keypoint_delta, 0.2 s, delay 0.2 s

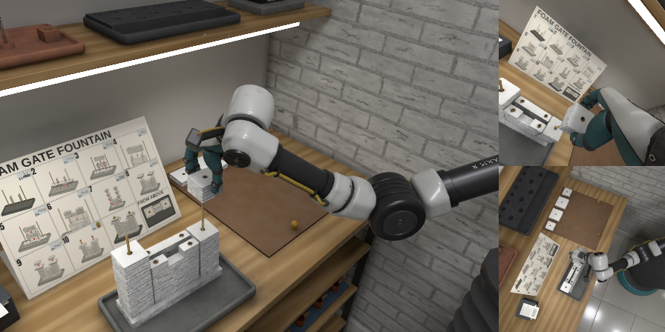R -62 492 665, 0 100 0, -67 0 74, 48, tips 14 16 124, 24 79 125, 6 79 125, -10 43 56, -22 42 50. Base. Camera 1575, 3 56 83, 100 -6 0

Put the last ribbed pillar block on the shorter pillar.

R496502494490499510510499488t502521497i499489498m500490497r500500500l501500500 B500500500
